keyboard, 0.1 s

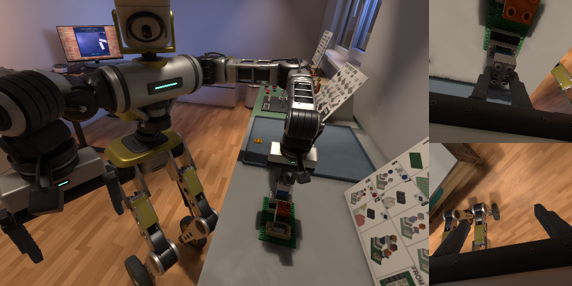R -211 295 226, 0 100 0, -70 0 -71, 110. L 202 397 470, 8 96 28, -96 0 28, 31. Base. Camera 520, 0 51 86, 100 -1 0

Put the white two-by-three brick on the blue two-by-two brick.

L> x11
